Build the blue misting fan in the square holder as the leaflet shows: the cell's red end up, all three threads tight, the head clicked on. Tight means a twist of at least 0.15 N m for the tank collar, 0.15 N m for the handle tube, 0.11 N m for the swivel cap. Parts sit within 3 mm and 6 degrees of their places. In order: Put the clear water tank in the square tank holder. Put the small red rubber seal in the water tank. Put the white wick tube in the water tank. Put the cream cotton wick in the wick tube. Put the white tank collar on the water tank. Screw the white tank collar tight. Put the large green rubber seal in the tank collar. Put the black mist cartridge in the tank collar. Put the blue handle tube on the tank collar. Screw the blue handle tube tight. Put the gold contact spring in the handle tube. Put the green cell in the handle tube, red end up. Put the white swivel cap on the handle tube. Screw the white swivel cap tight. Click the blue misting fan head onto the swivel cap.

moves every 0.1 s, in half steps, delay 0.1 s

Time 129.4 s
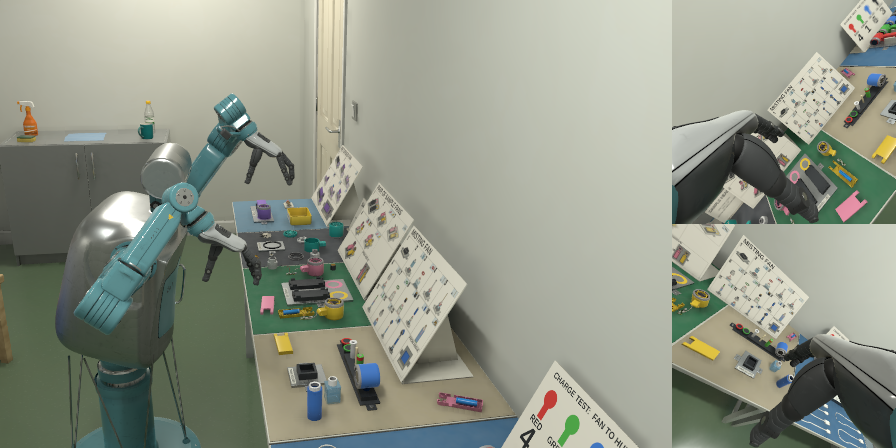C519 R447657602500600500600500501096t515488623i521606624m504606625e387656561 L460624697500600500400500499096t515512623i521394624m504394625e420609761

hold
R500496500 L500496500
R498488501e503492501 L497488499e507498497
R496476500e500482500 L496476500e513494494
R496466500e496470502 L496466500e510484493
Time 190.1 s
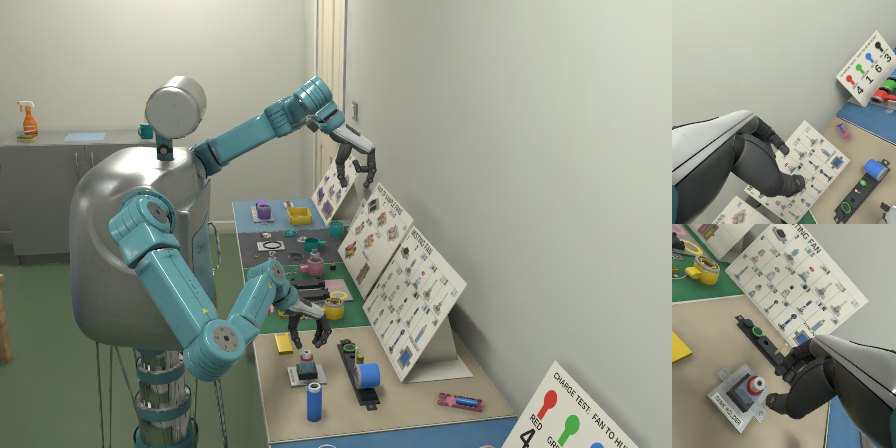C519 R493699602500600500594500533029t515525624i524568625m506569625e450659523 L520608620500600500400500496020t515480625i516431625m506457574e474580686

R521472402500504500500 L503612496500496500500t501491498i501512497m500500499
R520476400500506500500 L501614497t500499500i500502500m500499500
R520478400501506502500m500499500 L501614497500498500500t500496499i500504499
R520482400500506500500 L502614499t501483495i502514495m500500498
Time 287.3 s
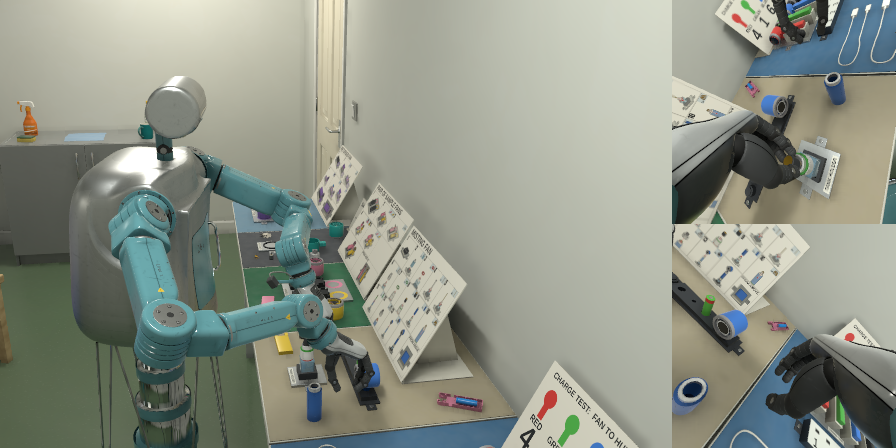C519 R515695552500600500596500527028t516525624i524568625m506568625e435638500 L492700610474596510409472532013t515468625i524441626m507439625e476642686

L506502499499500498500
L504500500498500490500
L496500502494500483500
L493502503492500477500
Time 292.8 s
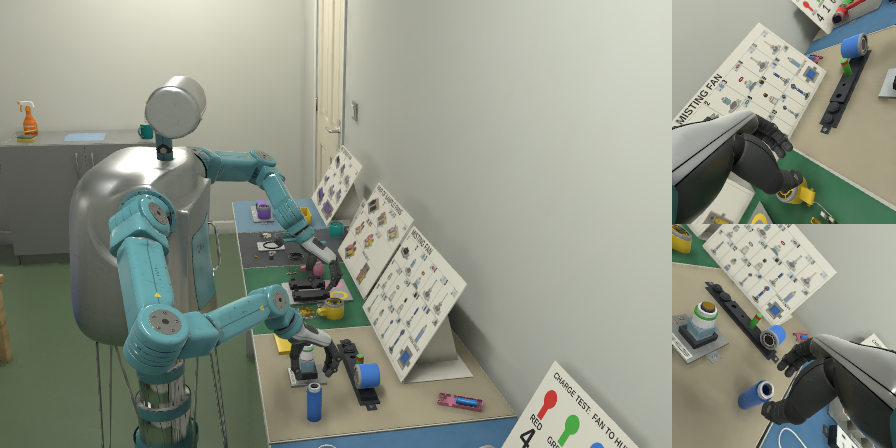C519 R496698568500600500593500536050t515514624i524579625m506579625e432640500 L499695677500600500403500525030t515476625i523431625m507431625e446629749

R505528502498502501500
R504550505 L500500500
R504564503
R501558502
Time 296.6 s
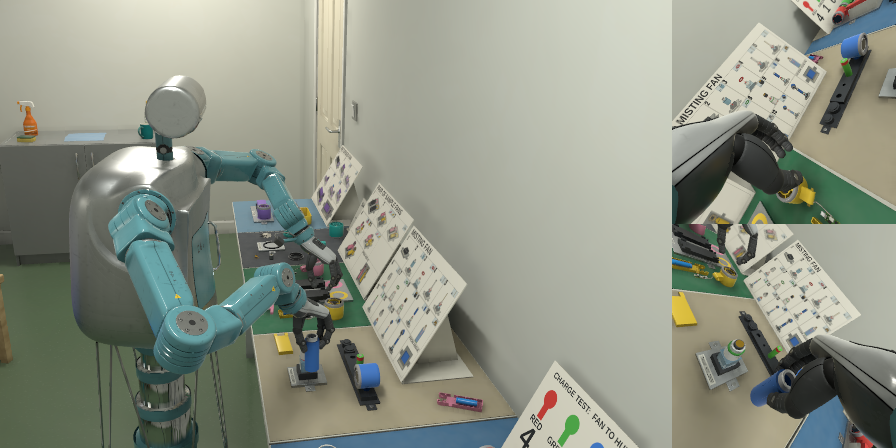C519 R494689591500600499578500563025t515527624i525566625m506567625e447646511 L499695677500600500403500525030t515476625i523431625m507431625e446629749

R489470589501474502500t503525492i497486496m500488496
R490486573500478500500t503522493i498488496m500490496
R492504548502484499500t502520495i498489497m500491497
R495514522502492499500t502518495i498490497m500492497
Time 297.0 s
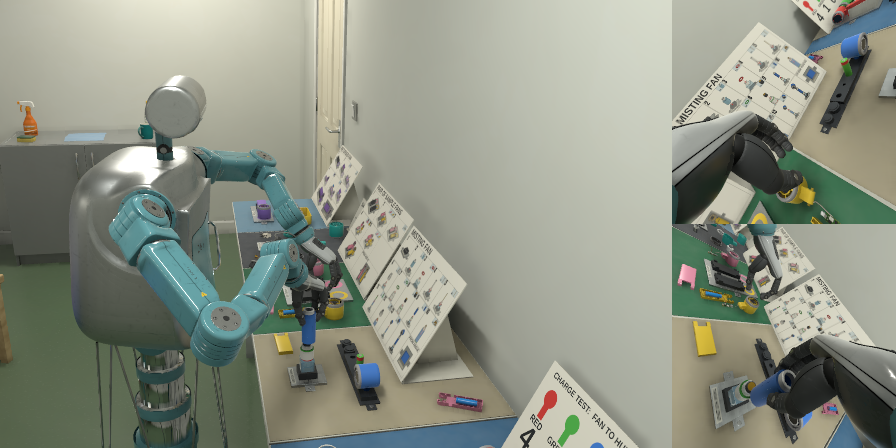C519 R491684609500600499566500575025t515527624i524567625m506567625e457649522 L499695677500600500403500525030t515476625i523431625m507431625e446629749

R499514507
R499506503500498500500t502518495
Rt502520494i498489497m500491497
Rt503524492i498487496m500489496
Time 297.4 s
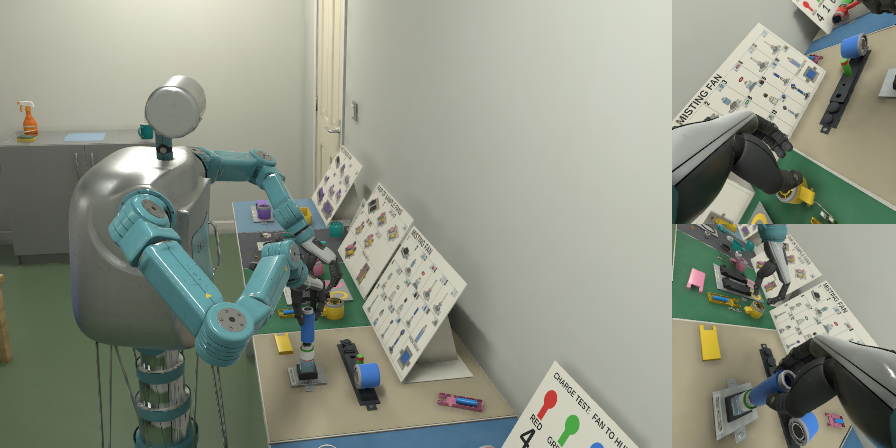C519 R491686610500600500563500577026t515526624i524567625m506567625e457650522 L499695677500600500403500525030t515476625i523431625m507431625e446629749

Rt503525492i498486496
Rt503526492m499488496
Rt503526491
hold
Rt502524492m500489496
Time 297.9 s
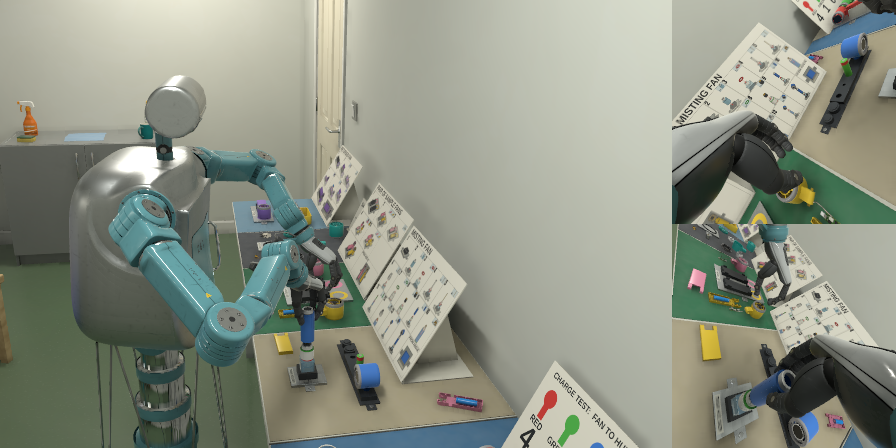C519 R491686610500600500563500577025t516527624i524567625m506567625e457650522 L499695677500600500403500525030t515476625i523431625m507431625e446629749

hold
Rt502522493i498487496m500490496
R500502500t502521493i498488496
R501508497t502521494i498488497m500491497
R501512497501500502500t502520494
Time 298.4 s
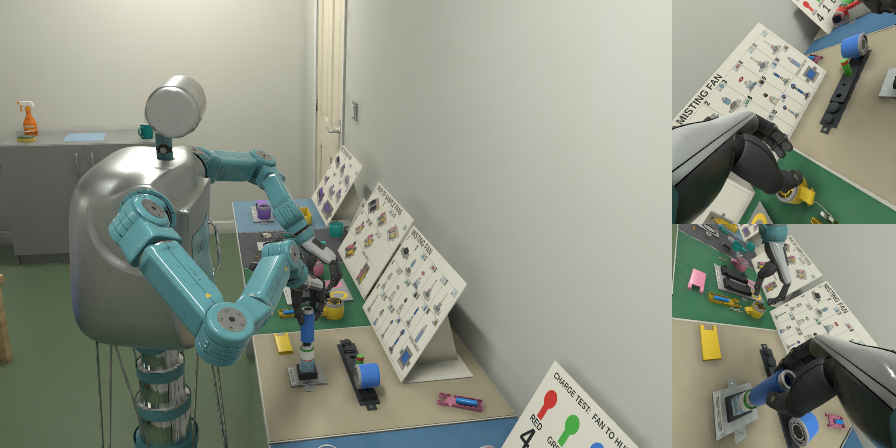C519 R491686610500600500563500577025t516526624i524567625m506566625e456650522 L499695677500600500403500525030t515476625i523431625m507431625e446629749

R499512498t502522494
R500512500t502521494
R500512500t501520494
R500512500
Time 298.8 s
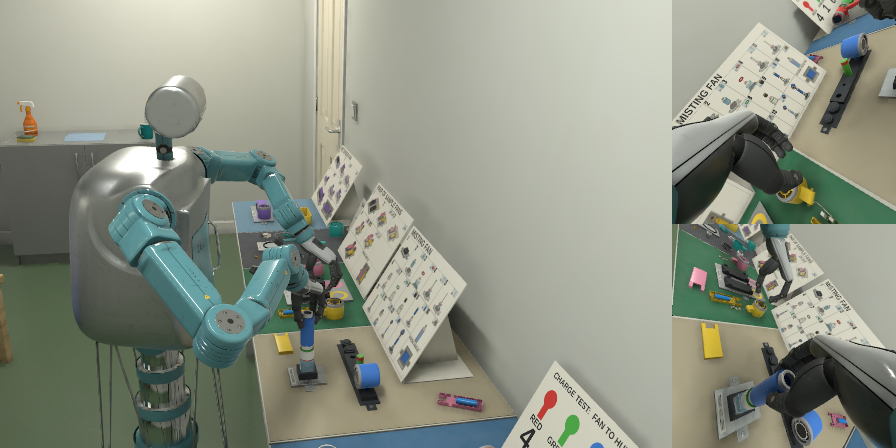C519 R491688610500600500564500577025t516526624i524567626m506567625e456651522 L499695677500600500403500525030t515476625i523431625m507431625e446629749

R500510500t501518495i498490497m500492497
R500508500
R500500500
hold
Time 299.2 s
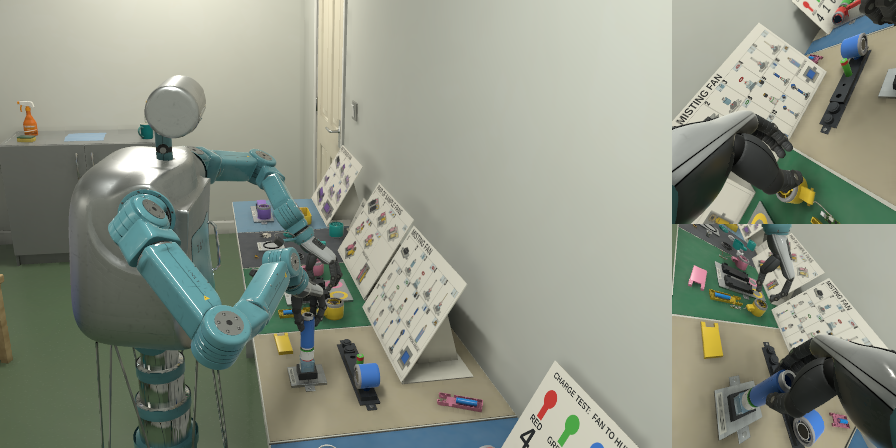C519 R491690610500600500563500577026t515526624i524567625m506566625e455651522 L499695677500600500403500525030t515476625i523431625m507431625e446629749

hold
hold
hold
hold
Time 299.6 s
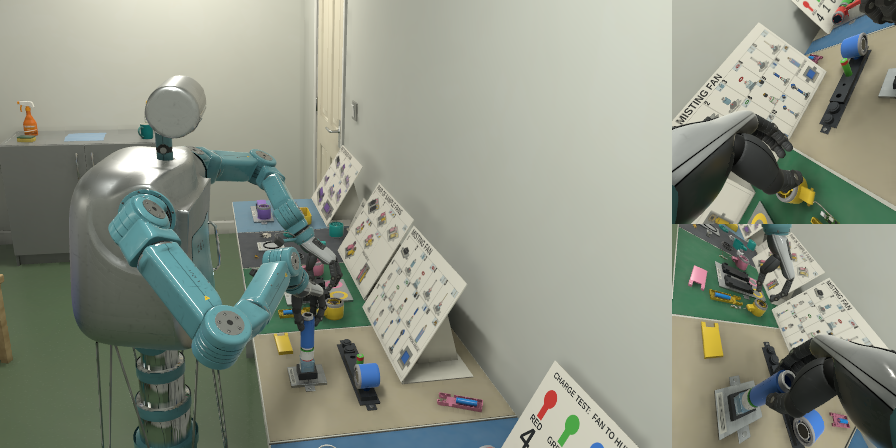C519 R491690610500600500563500577026t515526624i524567625m506566625e455651522 L499695677500600500403500525030t515476625i523431625m507431625e446629749

Rt502522493i498488497m500491497
R500500500500504500500t502523493
R501500502499510498500
R501500502499522498500
